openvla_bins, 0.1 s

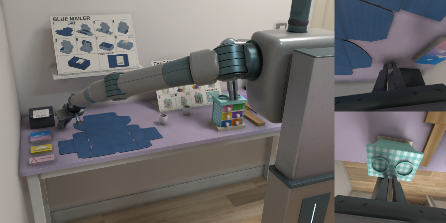R 332 -71 1660, 11 99 4, 95 -11 30, 14. L -543 70 1707, -52 45 73, -70 27 -66, 16. Base. Camera 762, 1 -92 -39

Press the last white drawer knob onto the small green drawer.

128 128 128 128 128 128 28 128 128 128 128 128 128 0 128 128 128
